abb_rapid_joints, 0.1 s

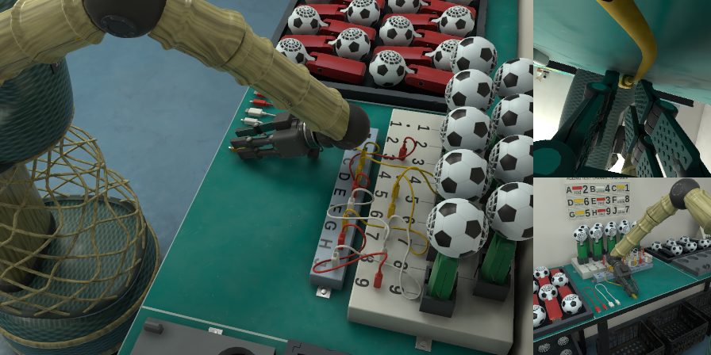R joints 122 13 16 87 1 -100 24, 636 -167 30, -89 21 -41, -23 -97 0, 19. Torso joints 518. Camera 798 -1071 889, -9 68 -73, 100 8 -5
MoveAbsJ [121.9,13.2,16.3,86.7,0.9,-100.4,23.6], vmax, fine, tool0;
g_MoveTo 18.9;
Set_torso [517.8];

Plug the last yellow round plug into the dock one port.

MoveAbsJ [121.8,13.2,16.3,86.7,0.9,-100.3,23.5], vmax, fine, tool0;
g_MoveTo 10.0;
